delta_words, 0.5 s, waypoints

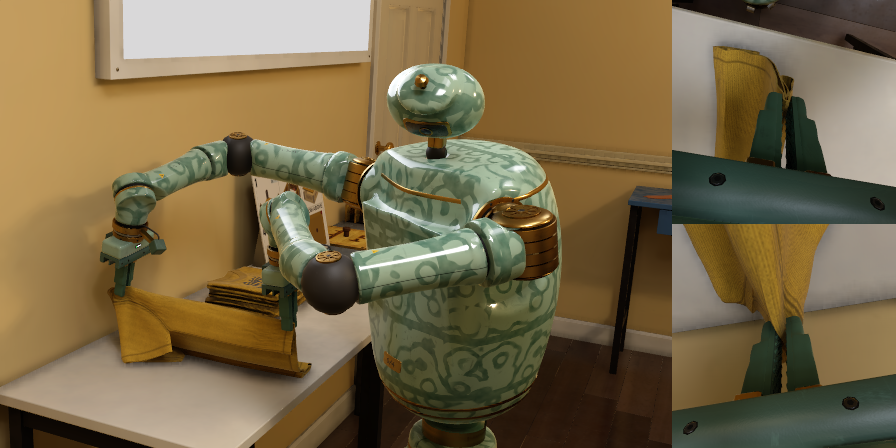R -413 552 1650, -16 97 16, -40 8 -91, 6. L -64 555 1498, 7 100 6, -42 8 -90, 6. Base. Camera 685, 1 23 97, 100 -4 0

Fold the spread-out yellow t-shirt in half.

R right 17 up 29 away 41 tipaway 0 open 1 L right 18 up 28 away 40 tipaway 0 open 2 B500500500
